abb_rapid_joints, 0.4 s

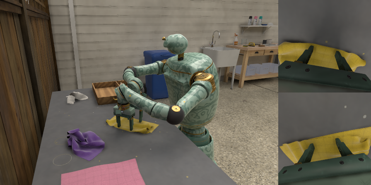R joints 105 -3 -91 83 118 -104 74, 499 99 15, 5 6 -100, -69 72 1, 69. L joints 87 32 -63 90 125 -132 -35, 578 172 15, -4 -5 -100, 69 -73 0, 70. Torso joints 165. Base. Camera 820 1122 563, -31 -89 -33, -95 32 0
T_ROB_R: MoveAbsJ [105.2,-2.8,-90.6,82.5,118.0,-103.6,74.3], vmax, fine, tool0;
T_ROB_R: g_MoveTo 68.7;
T_ROB_L: MoveAbsJ [86.9,32.0,-62.7,90.5,124.5,-132.5,-35.1], vmax, fine, tool0;
T_ROB_L: g_MoveTo 69.8;
Set_torso [164.6];
Set_base [0.0,0.0,0.0];

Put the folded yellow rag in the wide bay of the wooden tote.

T_ROB_R: MoveAbsJ [104.7,-2.6,-90.6,82.7,117.0,-103.0,74.0], vmax, fine, tool0;
T_ROB_R: g_MoveTo 63.7;
T_ROB_L: MoveAbsJ [86.2,31.7,-62.4,89.9,123.6,-132.1,-35.9], vmax, fine, tool0;
T_ROB_L: g_MoveTo 64.1;
Set_base [0.1,-0.2,0.0];
